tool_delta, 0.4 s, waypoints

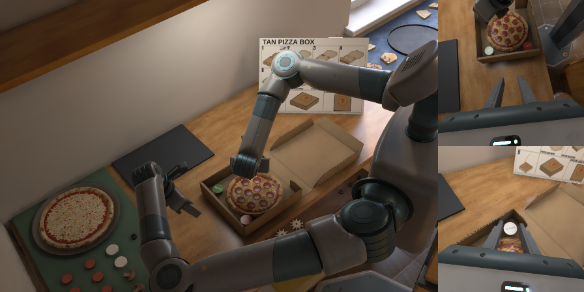R 21 1240 1132, 12 71 70, 99 0 -16, 44. L -185 1159 878, 35 91 25, 58 0 -81, 38. Base. Camera 1279, -6 71 70, 100 9 0

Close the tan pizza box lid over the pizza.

R556520460508491495512 L512502505501500500500 B500500500
